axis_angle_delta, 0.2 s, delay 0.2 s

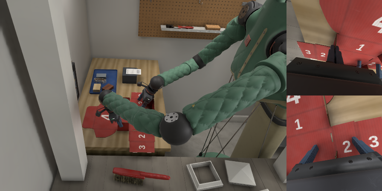R 678 -123 798, 48 3 -88, 7 -100 0, 110. L 776 110 835, -34 -2 -94, 6 -100 0, 2. Base. Camera 663 1015 1771, 0 -79 -62, -100 -4 6

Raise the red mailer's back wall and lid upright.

right position: -0.1 -0.1 -0.8; rotation: 0.05 -1.00 0.07 1.5
left position: -2.1 -0.1 1.2; rotation: 0.07 -1.00 0.00 20.2; gripper: 0.0
base: 0.0 0.0 0.0
